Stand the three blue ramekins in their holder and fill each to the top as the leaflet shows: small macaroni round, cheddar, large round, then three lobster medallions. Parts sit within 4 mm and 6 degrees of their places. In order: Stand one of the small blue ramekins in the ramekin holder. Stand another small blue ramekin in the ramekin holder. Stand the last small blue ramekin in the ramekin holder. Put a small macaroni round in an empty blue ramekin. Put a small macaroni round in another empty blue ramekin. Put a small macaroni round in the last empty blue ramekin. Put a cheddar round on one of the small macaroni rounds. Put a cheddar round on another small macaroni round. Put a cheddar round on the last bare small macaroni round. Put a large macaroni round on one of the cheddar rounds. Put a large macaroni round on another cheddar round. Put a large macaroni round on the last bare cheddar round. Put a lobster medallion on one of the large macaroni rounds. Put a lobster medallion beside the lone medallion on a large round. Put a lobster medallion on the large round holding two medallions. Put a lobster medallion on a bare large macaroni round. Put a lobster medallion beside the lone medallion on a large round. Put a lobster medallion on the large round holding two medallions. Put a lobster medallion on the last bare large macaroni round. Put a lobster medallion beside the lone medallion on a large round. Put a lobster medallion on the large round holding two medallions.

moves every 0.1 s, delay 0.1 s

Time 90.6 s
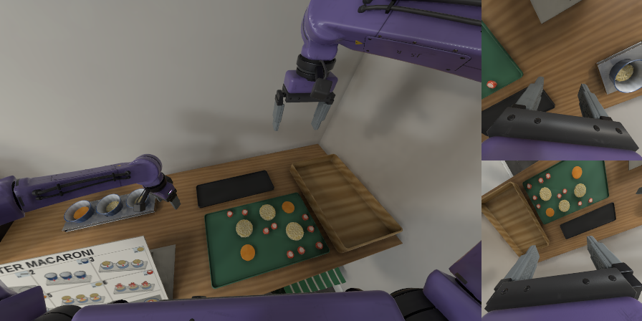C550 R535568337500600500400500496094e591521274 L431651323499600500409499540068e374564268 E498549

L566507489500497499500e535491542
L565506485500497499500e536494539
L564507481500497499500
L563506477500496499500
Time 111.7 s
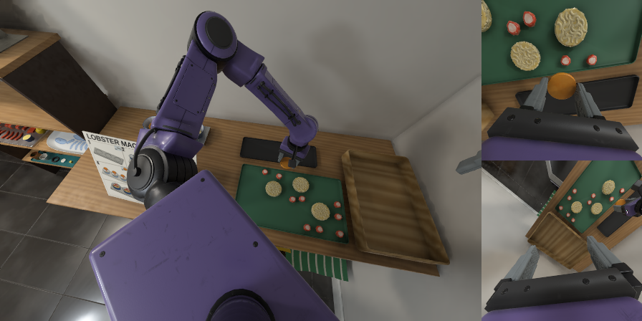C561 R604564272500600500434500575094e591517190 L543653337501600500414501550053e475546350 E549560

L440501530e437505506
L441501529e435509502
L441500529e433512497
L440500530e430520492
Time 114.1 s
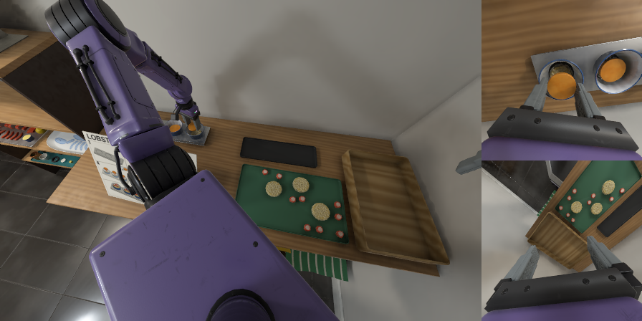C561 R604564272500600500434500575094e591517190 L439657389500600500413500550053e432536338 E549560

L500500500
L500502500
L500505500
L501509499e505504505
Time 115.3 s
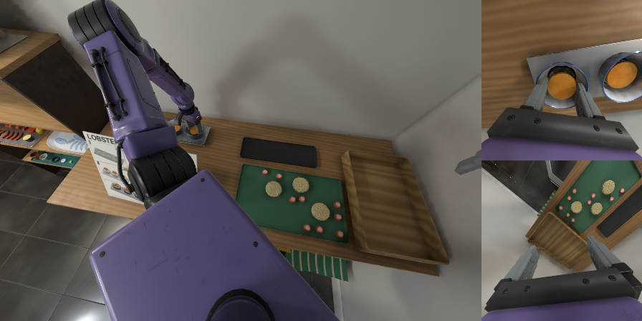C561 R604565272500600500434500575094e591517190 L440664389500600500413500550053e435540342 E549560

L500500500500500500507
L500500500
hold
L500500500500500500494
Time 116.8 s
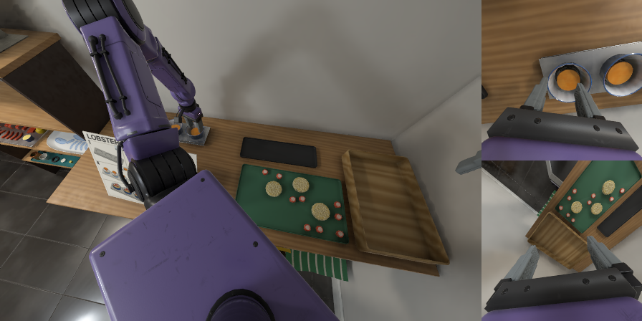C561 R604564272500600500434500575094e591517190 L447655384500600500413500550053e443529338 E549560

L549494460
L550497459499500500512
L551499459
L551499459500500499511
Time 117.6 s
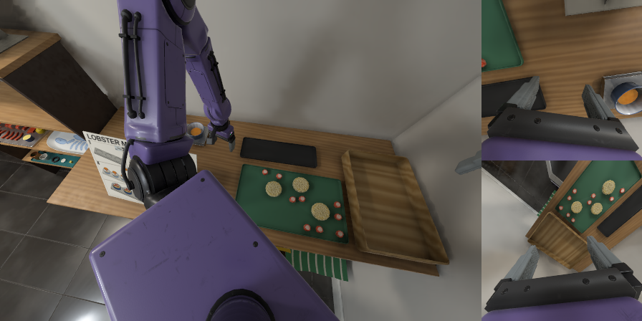C561 R604564272500600500434500575094e591517190 L482653356500600501413499550084e470519332 E549560

L552500459
L552500459
L551500459
L551499459
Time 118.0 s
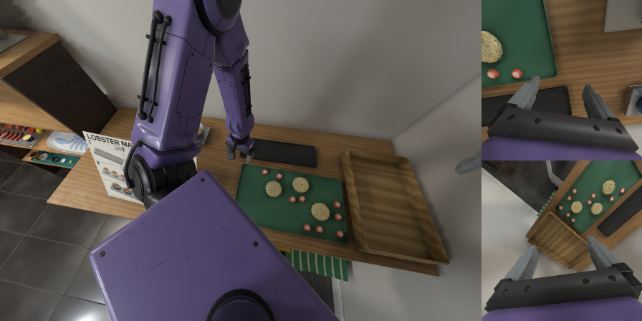C561 R604564272500600500434500575094e591517190 L503653338500600501413499550084e490517321 E549560

L552500459
L552501460
L552505460
L550509461
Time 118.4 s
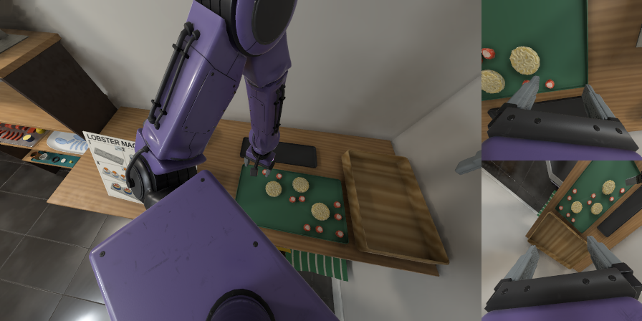C561 R604564272500600500434500575094e591517190 L519654325499600501413499550084e500518312 E549560

L544516465
L535521473
L523523483
L512521492
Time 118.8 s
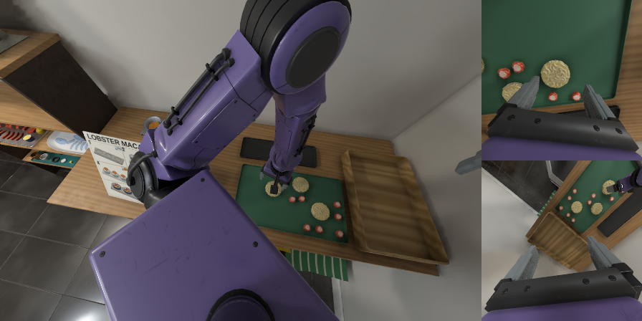C561 R604565273500600500434500575094e590517190 L534661313499600501413499550084e514526301 E549560

L505513498
hold
L501500500
hold
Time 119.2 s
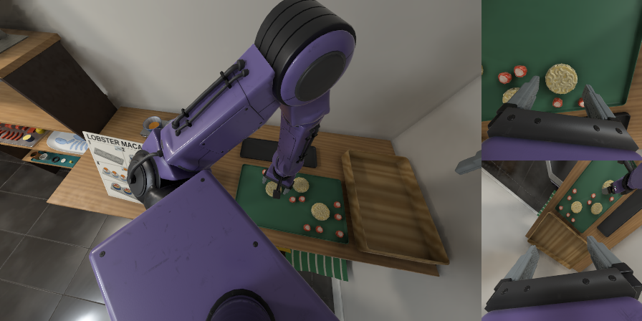C561 R604564272500600500434500575094e591517190 L536664312500600500413500550084e517528302 E549560

hold
L501505500
L501509500
L500512499
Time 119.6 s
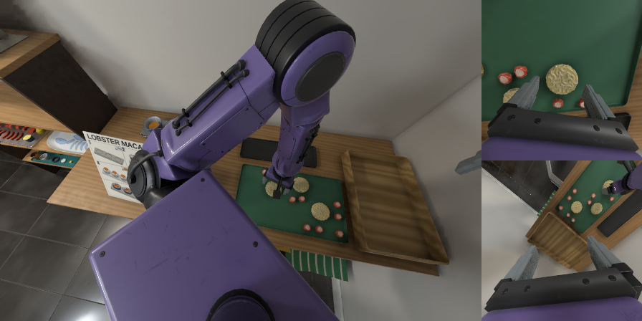C561 R604564272500600500434500575094e591517190 L536666312500600500413500550084e518530303 E549560

L500512499
L500510499
L500508500
hold
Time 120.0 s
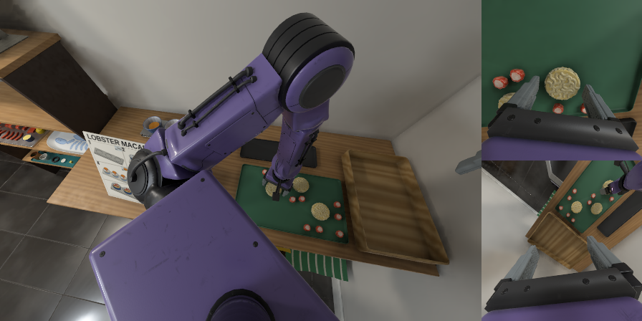C561 R604564272500600500434500575094e591517190 L536670312500600500413500550084e519532303 E549560

L500502501
hold
L500500500500500501480
hold
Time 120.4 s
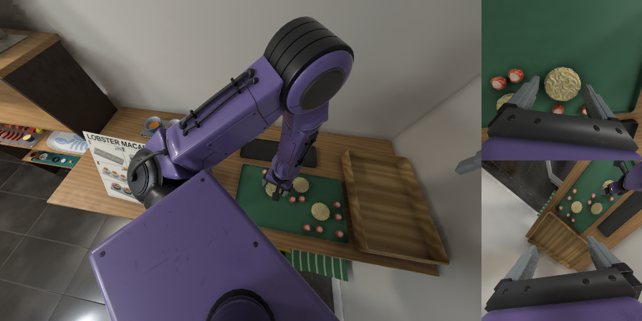C561 R604564272500600500434500575094e591517190 L536670312500600500413500550084e520533304 E549560

hold
hold
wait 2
L500491500
L499480500
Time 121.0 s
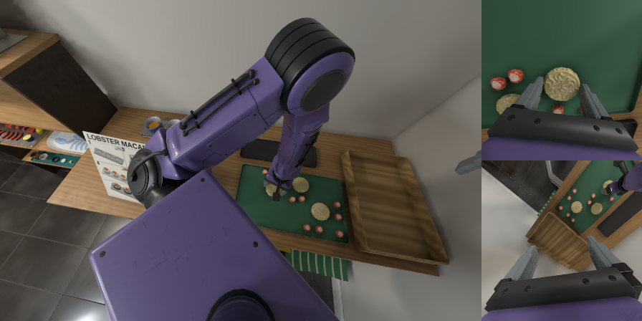C561 R604564272500600500434500575094e591517190 L536670312500600500413500550070e520534303 E549560

L496466504
L489459508
L477460519
L466466529
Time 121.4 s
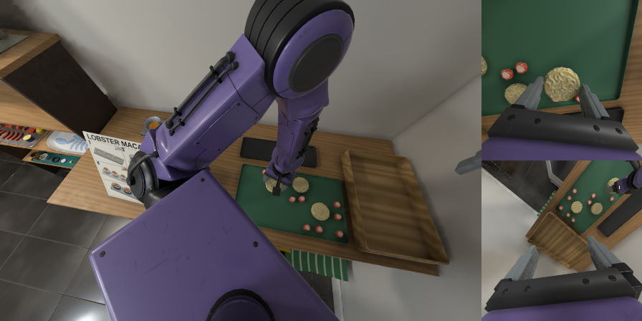C561 R604565273500600500434500575094e590517190 L533658314500600501413500550070e513525301 E549560

L457476537499500500500
L453484540
L451491541
L450495540
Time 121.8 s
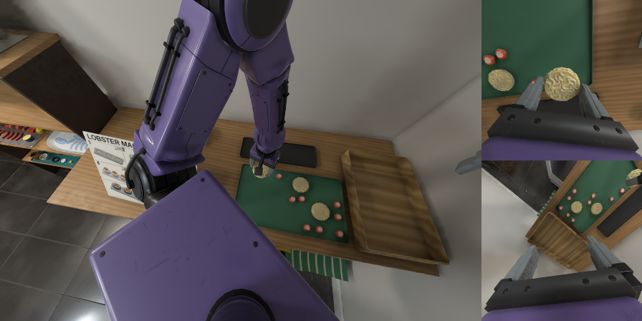C561 R604565272500600500434500575094e591517190 L516649329501600499413501550070e495514311 E549560

L450497540
L449497539
L447498539
L446499538
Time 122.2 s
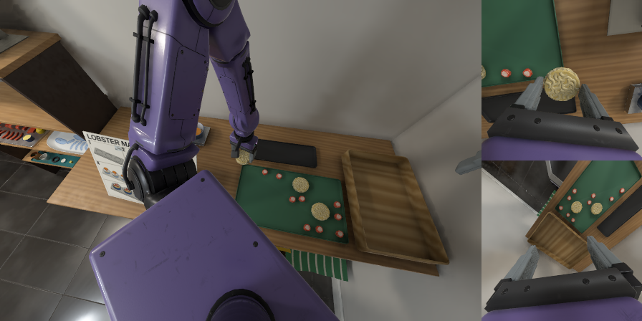C561 R604565272500600500434500575094e591517190 L497648343501600499413501550070e481513321 E549560

L445500536
L445500535
L444500534
L443500533
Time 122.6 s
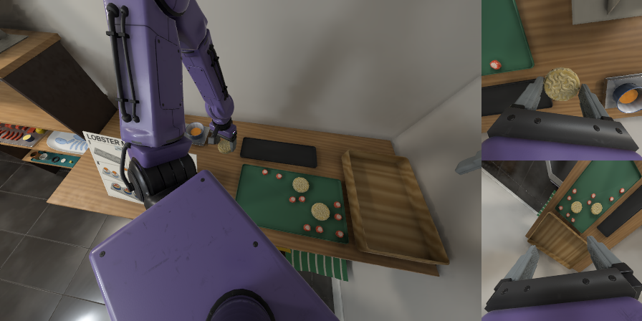C561 R604565272500600500434500575094e591517190 L477648356501600499413501550070e466515327 E549560

L442501532
L441502530
L440502529
L440502529e470512506
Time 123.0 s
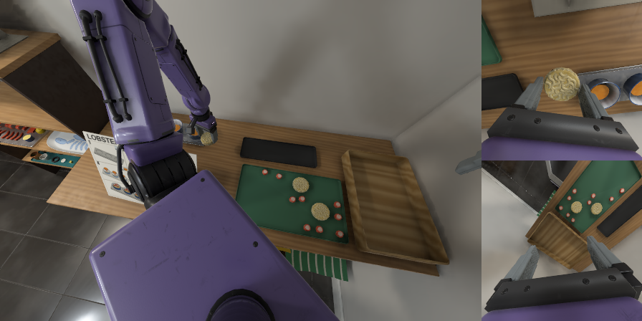C561 R604564272500600500434500575094e591517190 L456648367501600499413501550070e450518330 E549560

L440502528e479513507
L440502528e486514509
L440502528e488516511
L440501528e490518513
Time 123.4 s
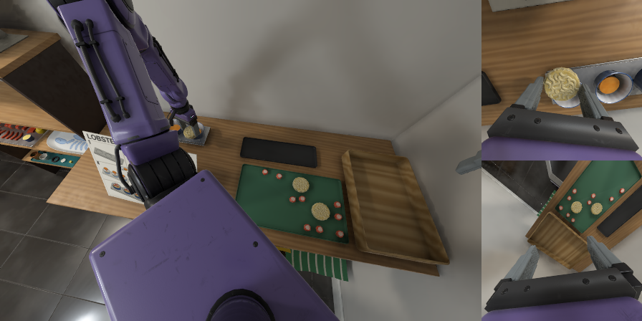C561 R604564272500600500434500575094e591517190 L437649376501600499413501550070e444522332 E549560

L440501527e491520515
L441501526e493523516
L441501526e493526517
L441501526e488530516
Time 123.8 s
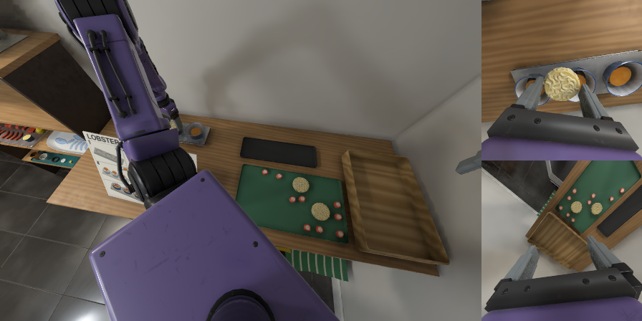C561 R604564272500600500434500575094e591517190 L415650386500600499413501550070e440529337 E549560

L441501525e484533514
L443502524e480536512
L448503522e478537508
L456505519e476537505
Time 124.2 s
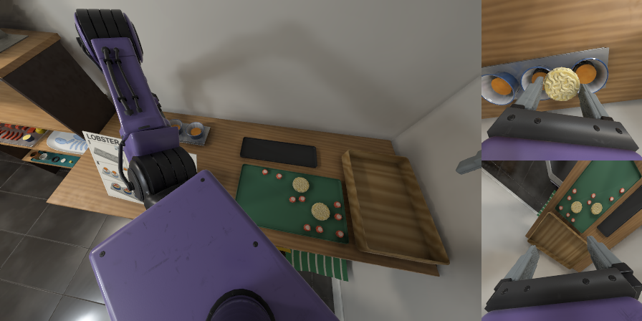C561 R604564272500600500434500575094e591517190 L391651396500600499413501550070e432545343 E549560

L467508513e481532502
L478509509
L489506504
hold
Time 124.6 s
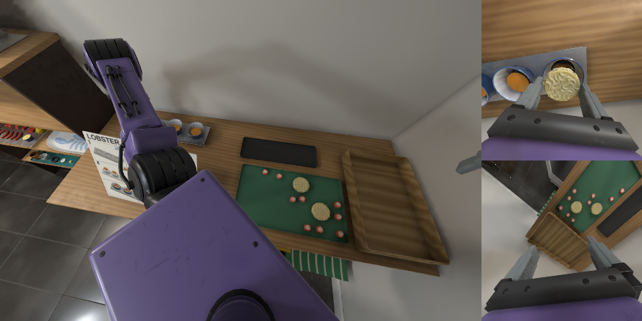C561 R604564272500600500434500575094e591517190 L382653400500600499413500550070e427554344 E549560

hold
hold
hold
L500504500
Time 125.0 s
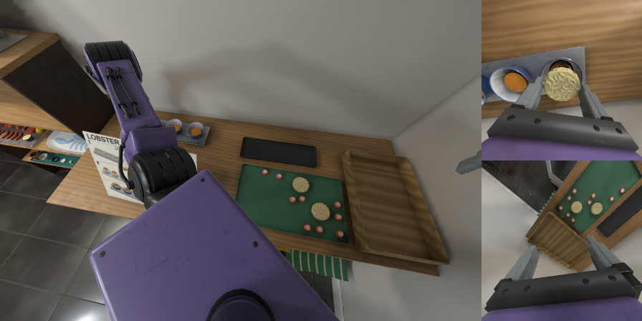C561 R604564272500600500434500575094e591517190 L382654400500600500413500550070e426555344 E549560

L501509499
L501512499
L501512499
L500510499
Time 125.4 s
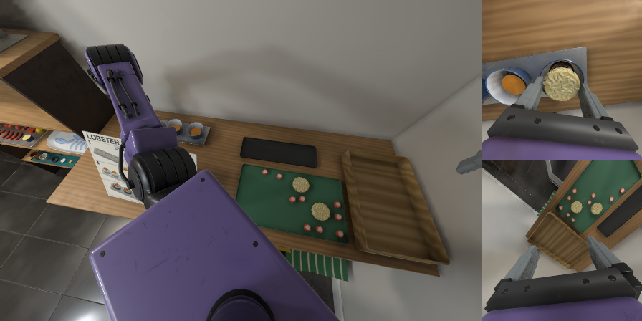C561 R604564272500600500434500575094e591517190 L382657400500600500413500550070e426557344 E549560

L500509499
L500506499
L500503500500500500510
L500501500500500500507
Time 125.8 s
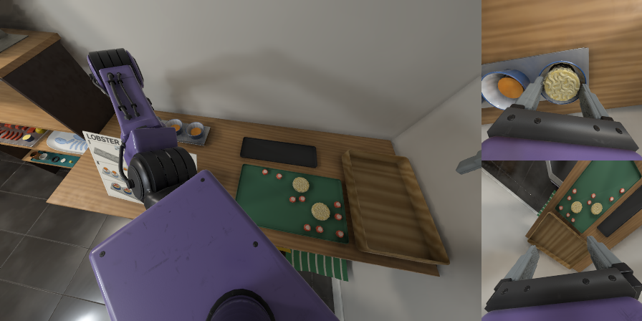C561 R604564272500600500434500575094e591517190 L382660400500600500413500550070e425560344 E549560

hold
hold
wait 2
L504492498
L510484496
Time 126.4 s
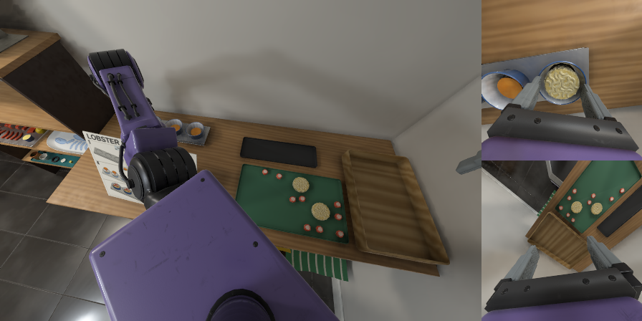C561 R604564272500600500434500575094e591517190 L382660400500600500413500550077e425559344 E549560

L524480490
L538483482
L550488477
L556493474500500499503
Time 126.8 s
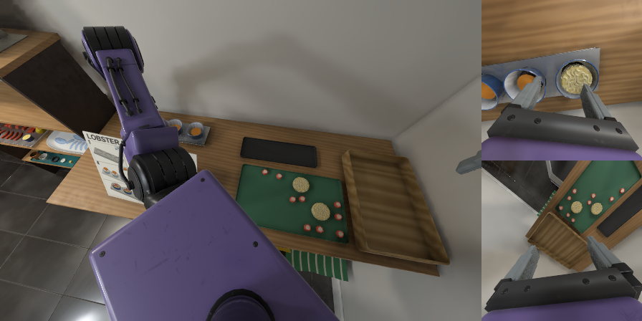C561 R604564272500600500434500575094e591517190 L394654394499600500413499550077e434544344 E549560

L560497473
L561499472
L561500472
L558500473
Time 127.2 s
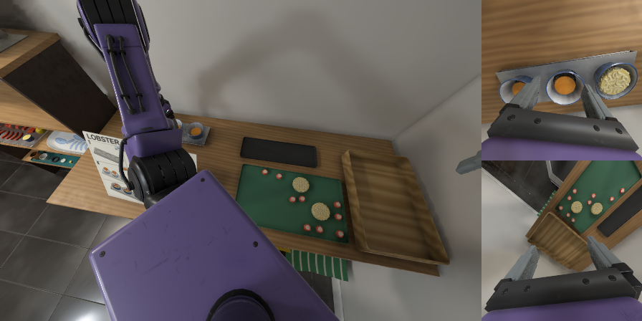C561 R604564272500600500434500575094e591517190 L416653384500600501413500550080e445532341 E549560

L540500481e512485493
Le493492492
Le478497492
Le474500491
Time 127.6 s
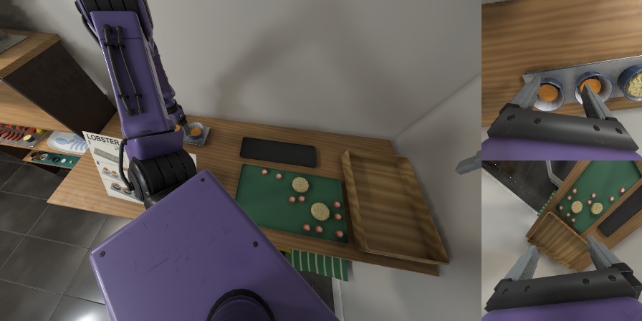C561 R604565273500600500434500575094e590517190 L426653380500600500413500550080e447528339 E549560

Le474501491
L504500499500500500504e477500491
L523499490e493495493
L543499481e514488496
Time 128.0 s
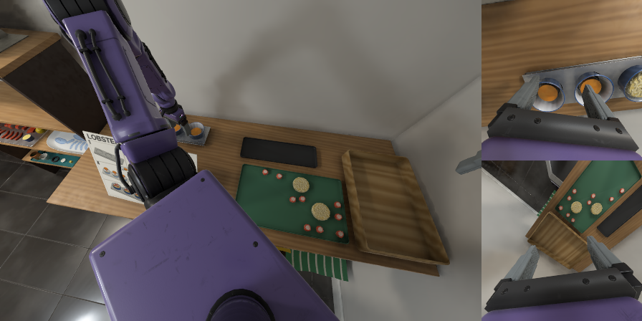C561 R604564272500600500434500575094e591517190 L427653379501600500413500550084e439528335 E549560

L556500474e530485498
L560500472e537486499
L561500472e539488498
L560500473e541489497
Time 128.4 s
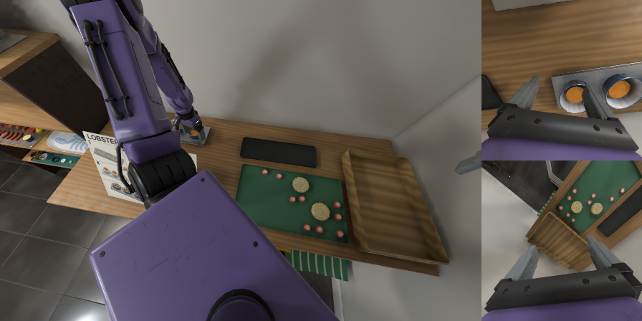C561 R604564272500600500434500575094e590517190 L450653369500600501413500550084e450522334 E549560

L560500473e542491496
L560500473e543493494
L560499473e543494492
L560499473e543495489
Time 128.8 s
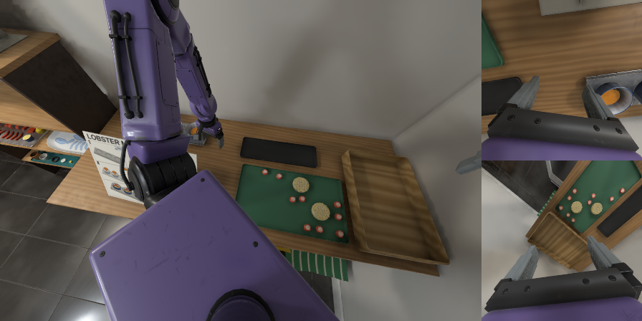C561 R604564272500600500434500575094e591517190 L470653361500600500413500550084e463519333 E549560

L560499473e543497487
L560500472e543499484
L561500473e542500482
L561500473e540501479
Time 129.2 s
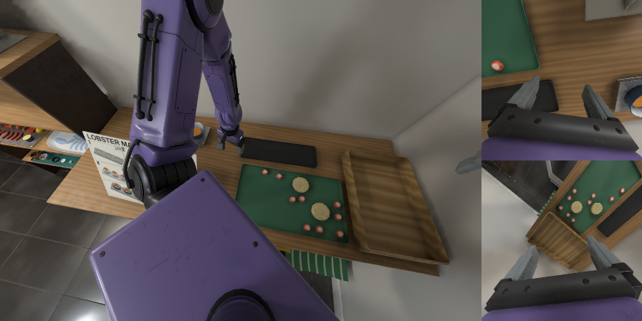C561 R604564272500600500434500575094e591517190 L494653349500600500413499550084e485518326 E549560

L561499473e539503476
L561499473e537504474
L561499473e535505473
L562500473e533507473
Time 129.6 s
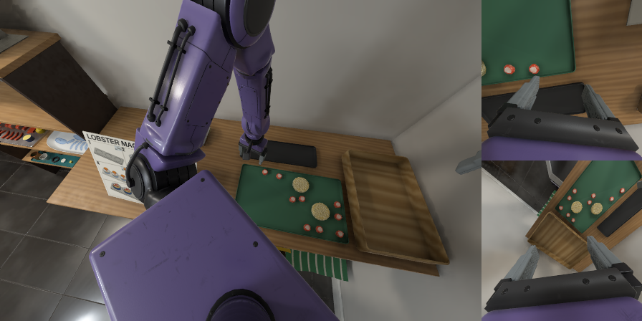C561 R604564272500600500434500575094e591517190 L514653340500600500413499550084e496519318 E549560

L562500473e531509472
L562499473e528510471
L562499473e526512472
L561501473e523515479
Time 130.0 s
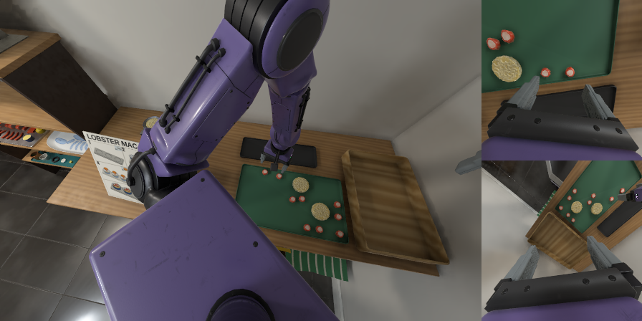C561 R604564272500600500434500575094e591517190 L536653330500600500413500550084e508522307 E549560

L560505474e521518489
L558509475e520522497
L551515479e519526503
L541520483e518528506
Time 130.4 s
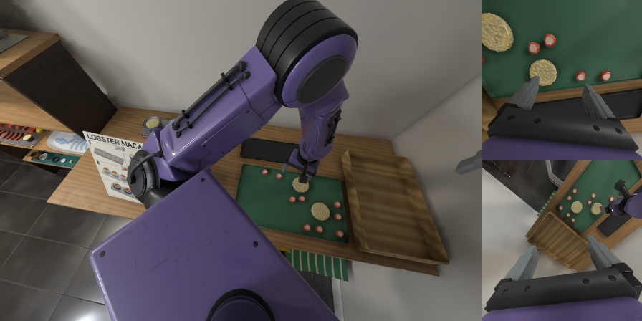C561 R604564273500600500434500575094e591517190 L558656320500600500413500550084e517528301 E549560

L526522490e514525509
L513520495e509520510
L504513500e504512508
L501506501e501505504
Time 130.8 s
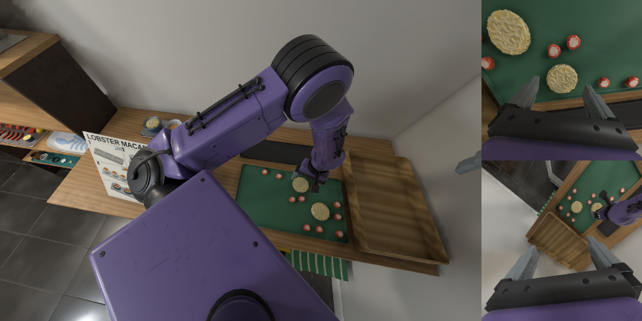C561 R604565272500600500434500575094e590517190 L567664316500600500413500550084e522538304 E549560

L500501501500500500500e500501501
Le500500501
hold
hold
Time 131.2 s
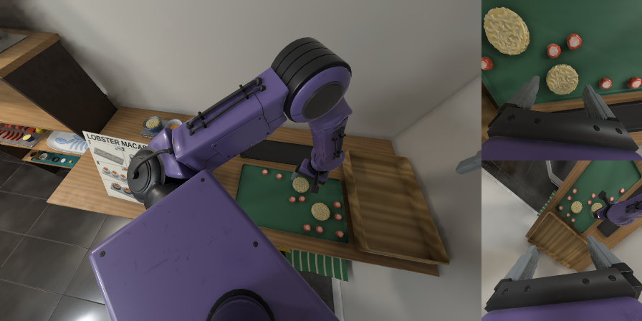C561 R604564273500600500434500575094e591517190 L567664316500600500413500550084e523539305 E549560

L500504500
L499509500e502507504
L499512500e502509506
L500512500e502510507
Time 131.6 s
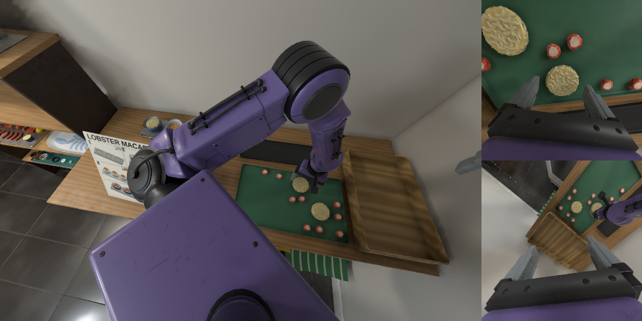C561 R604564272500600500434500575094e591517190 L567667316500600500413500550084e523540305 E549560

L500510500e502508506
L500508500e501506505
Le500504505
L500502500
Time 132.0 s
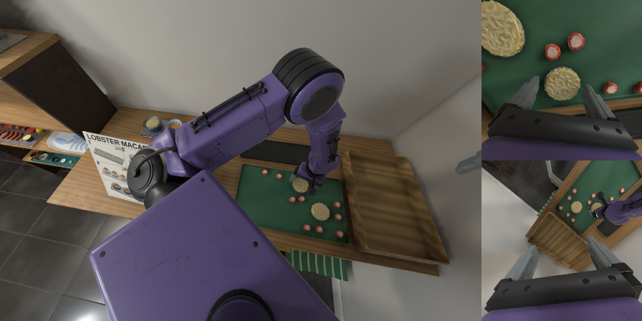C561 R604564272500600500434500575094e591517190 L567670316500600500413500550084e524543308 E549560

hold
hold
L500500500500500500481
hold
hold
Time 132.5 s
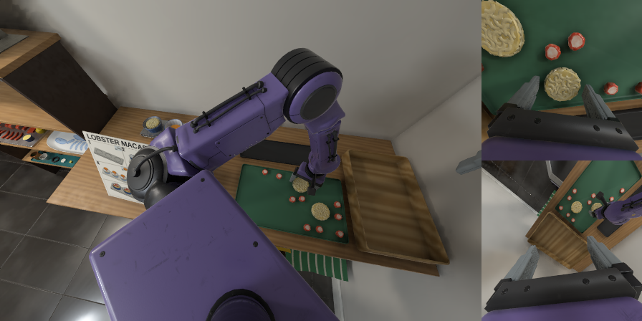C561 R604564272500600500434500575094e591517190 L567670316500600500413500550076e524544309 E549560

hold
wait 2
L500490500
L499479501
L494466503
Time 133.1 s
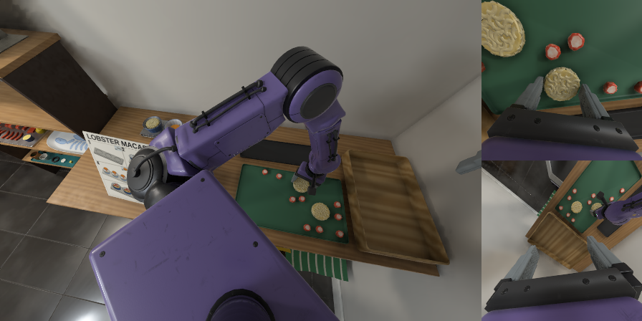C561 R604564272500600500434500575094e590517190 L567667316500600500413500550070e523541308 E549560

L485459507
L470460514500500500500e469463510
L456468522
L445480527
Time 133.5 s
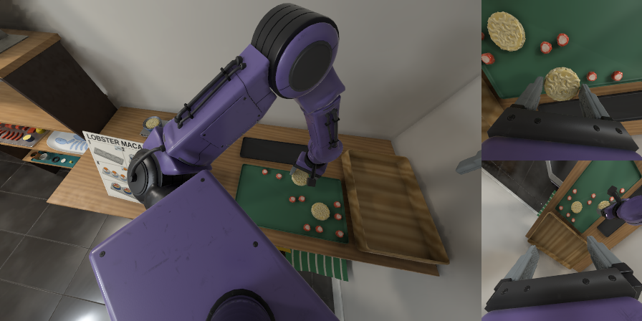C561 R604564273500600500434500575094e590517190 L558653321501600500413501550070e512528311 E549560

L441489530
L440495530
L440498530
L440500529
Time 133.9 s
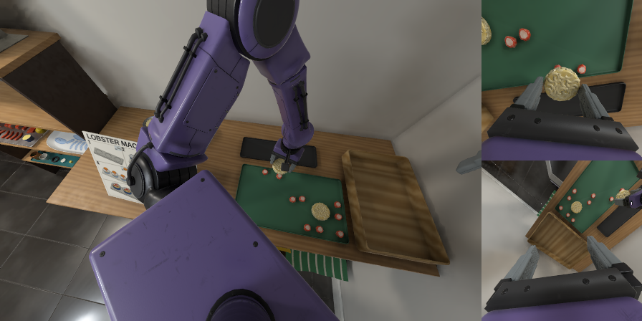C561 R604564272500600500434500575094e591517190 L539650331501600500413501550070e502522316 E549560

L439501529
L439500530
L439500531
L440500530
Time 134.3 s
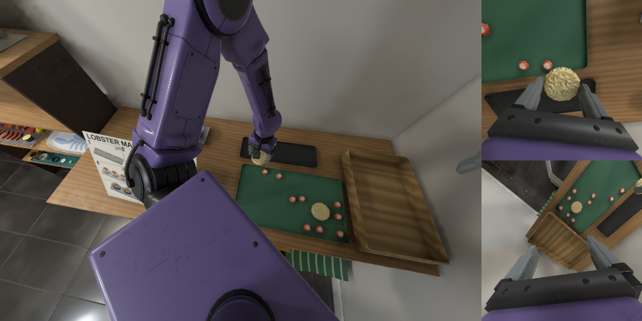C561 R604564272500600500434500575094e591517190 L514650343501600500413501550070e485518325 E549560

L440500530
L440500530e454500515
L439500530
L439501530
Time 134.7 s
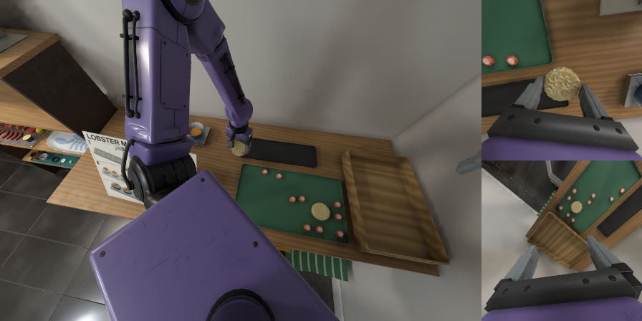C561 R604564272500600500434500575094e591517190 L495650353501600500413501550070e473518330 E549560

L439501530
L439500530
L439500530
L439500530e465508500
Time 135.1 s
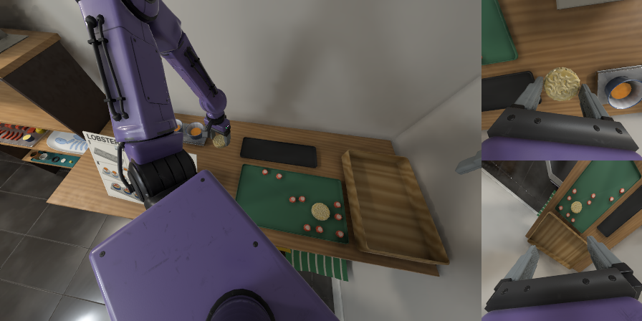C561 R604564272500600500434500575094e591517190 L470650365501600500413501550070e450521332 E549560

L439500530e476508500
L439500530e483508502
L439500530e485510504
L439500530e487512506
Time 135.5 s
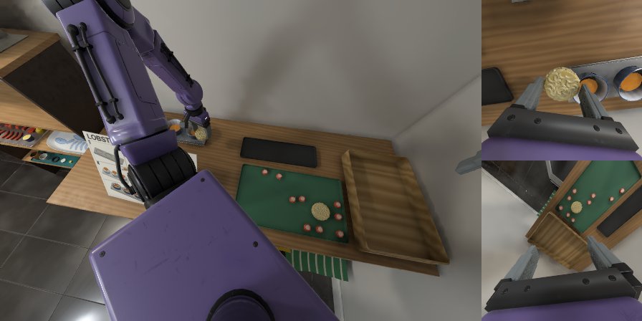C561 R604564272500600500434500575094e591517190 L451651375501600500413501550070e443523333 E549560

L439500530e489514508
L440500530e491517510
L442501529e492520513
L447503527e494522514
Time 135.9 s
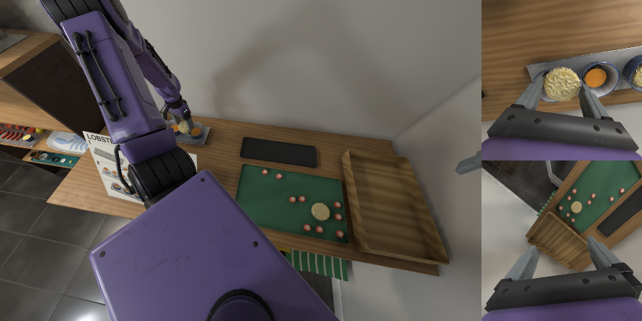C561 R604564272500600500434500575094e591517190 L429651386501600500413501550070e438528335 E549560

L454504523e496522514
L467507517e498520512
L478508511e500516510
L488506506e501510507
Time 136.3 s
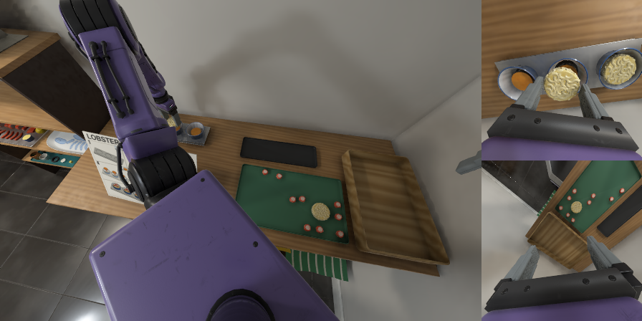C561 R604564272500600500434500575094e591517190 L413653394500600500413500550070e435536340 E549560

hold
hold
L501499499
hold
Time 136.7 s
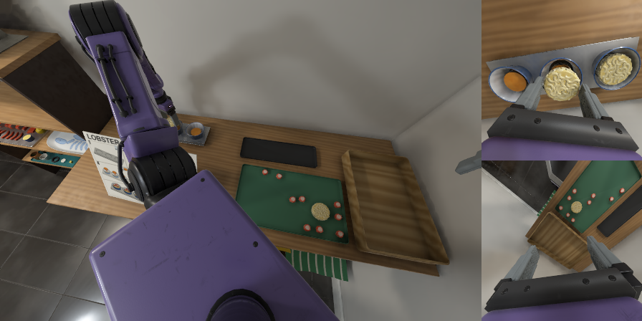C561 R604564272500600500434500575094e591517190 L411654395500600500413500550070e436539342 E549560

hold
L500504499
L500508498
L500512498
